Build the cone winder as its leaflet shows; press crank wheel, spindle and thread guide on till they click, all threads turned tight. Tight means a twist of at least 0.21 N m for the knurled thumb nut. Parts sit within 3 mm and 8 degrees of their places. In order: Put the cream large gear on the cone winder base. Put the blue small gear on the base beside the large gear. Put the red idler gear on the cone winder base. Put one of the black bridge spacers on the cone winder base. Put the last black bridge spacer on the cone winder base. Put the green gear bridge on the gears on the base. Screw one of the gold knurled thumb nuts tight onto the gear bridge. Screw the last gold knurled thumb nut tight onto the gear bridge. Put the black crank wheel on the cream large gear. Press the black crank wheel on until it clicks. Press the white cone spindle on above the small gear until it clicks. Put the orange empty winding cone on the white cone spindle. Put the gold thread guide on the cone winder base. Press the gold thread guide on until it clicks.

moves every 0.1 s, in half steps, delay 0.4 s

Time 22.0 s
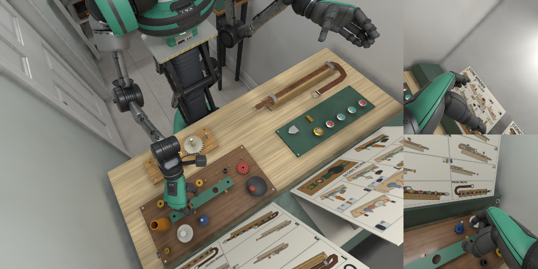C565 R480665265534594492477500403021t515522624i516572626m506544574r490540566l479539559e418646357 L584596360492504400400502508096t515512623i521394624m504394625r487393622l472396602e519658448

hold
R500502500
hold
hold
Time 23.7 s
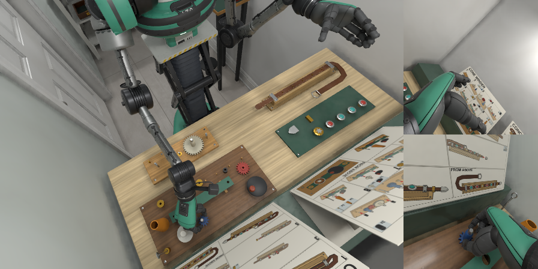C565 R485682254534594489468500405014t515526624i515567626m507544574r490540566l479539559e428643353 L584596360492504400400502509096t515512623i521394624m504394625r487393622l472396602e519658448

Rt501510497i502489496m500500498r500500498l500500498
Rt502517494i503482493m500500497r500500497
Rt502519494i503482493m500500497r500500497l500500497
Rt502519493i503482493m500500497r500500497
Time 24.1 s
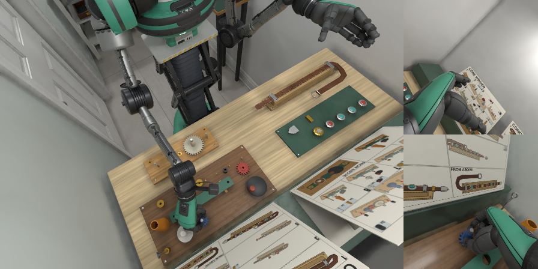C565 R485682254534594489468500405008t515530625i515561626m507544574r490540566l479539559e428643353 L584596360492504400400502509096t515512623i521394624m504394625r487393622l472396602e519658448

Rm500500497r500500497l501501498
R500498502m500500497r500500497l501501498
R497488504t501518494m500500497r500500497l500501498
R495476507500498500500
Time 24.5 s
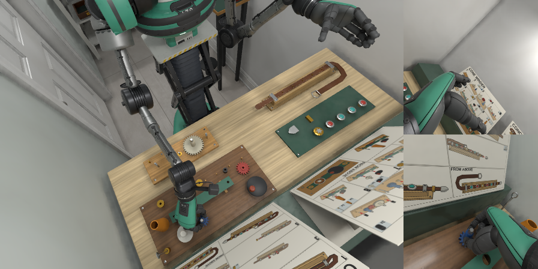C565 R485682254534594489468500405006t515531624i516560625m507544571r490540563l479539557e428643353 L584596360492504400400502509096t515512623i521394624m504394625r487393622l472396602e519658448

R488460520500494500500m500500497r500501497l500500498e473508505
R481448535500490500500
R470442551500486500500m500500497l500501498
R461444566502484500500
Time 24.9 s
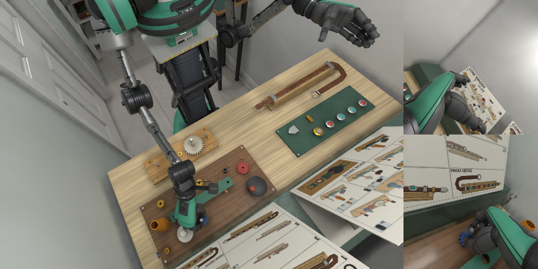C565 R485680254534594489469500405006t515531624i516560625m507544567r490540560l479541554e427643354 L584596360491504400400502509096t515512623i521394624m504394625r487393622l472396602e519658448

R453458577502482500500m500501498r499501499l500501499
R450474584502478500500
R446488592502476500500
R444494593502476500500
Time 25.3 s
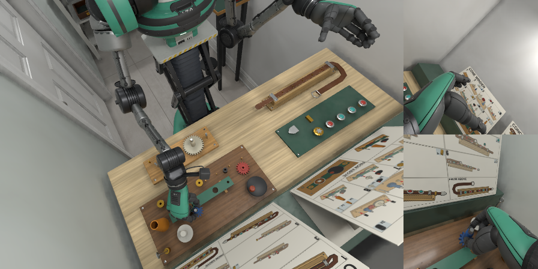C565 R479670263534593491476499403006t515531624i516560625m507544564r490541557l478541552e420646357 L584596360491504400400502509096t515512623i521394624m504394625r487393622l472396602e519658448

R442498595502476500500
R444500595502474498500
R447502590502476498500e417484574
R450506582502478500500
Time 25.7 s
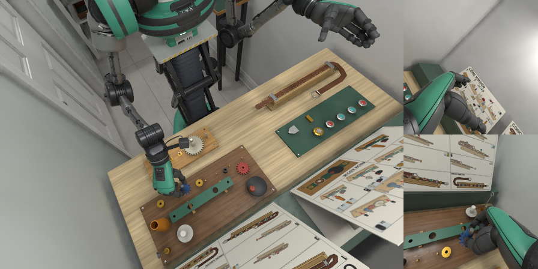C565 R468665281535594496491499400006t515531624i516560625m507545563r490542556l478542551e404650367 L584596360491504400400502509096t515512623i521394624m504394625r487393622l472396602e519658448

R459508568502482500500
R468510551502486500500
R480512531502492500500
R491510517502496500500
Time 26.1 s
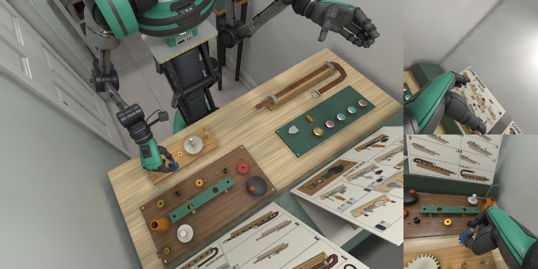C565 R456665300535594502508499400006t515531624i516560625m507545563r490542556l478542551e386649383 L584596360491504400400502509096t515512623i521394624m504394625r487393622l472396602e519658448

R497506506
hold
hold
hold
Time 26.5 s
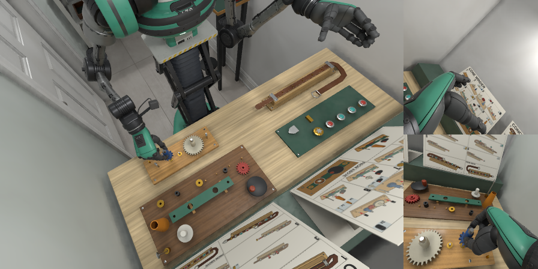C565 R451667310534594505516500401006t515531624i516560625m507545563r490542556l478542551e377646394 L584596361491504400400502509096t515512623i521394624m504394625r487393622l472396602e519658448

R500502500498500500500
R500506502496498499500
R499510504494498501500
R497510504
R500510502
